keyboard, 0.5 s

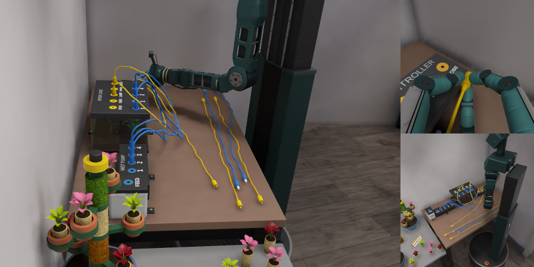R -180 655 1797, -48 37 80, 87 28 40, 8, tips 0 -13 151, 11 6 150, -11 6 150. Base. Camera 1529, 4 45 89, 100 -8 0

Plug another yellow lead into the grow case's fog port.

> a8 r65 s18 k4 q7 l3 x8
